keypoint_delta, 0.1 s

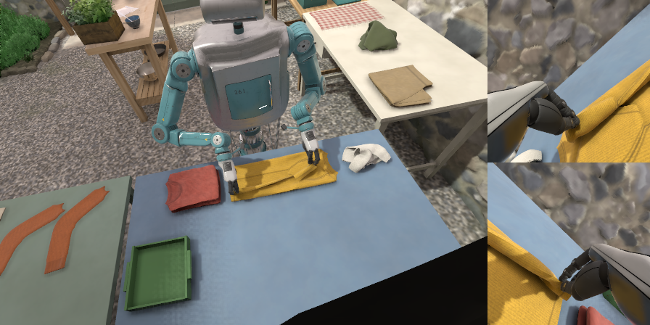R -143 889 522, 5 95 -30, 16 -31 -94, 0, tips 13 43 123, 22 53 125, 1 52 125. L 191 864 627, 9 95 -31, -26 32 91, 0, tips 12 -45 123, 21 -43 123, 2 -53 126. Base. Camera 938, -10 80 60, 99 12 0

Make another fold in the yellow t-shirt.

R499507507500500495500499496t506527486i496478489m503488494 L497519515500501499503497492t507470484i497517490m503514492 B500500500
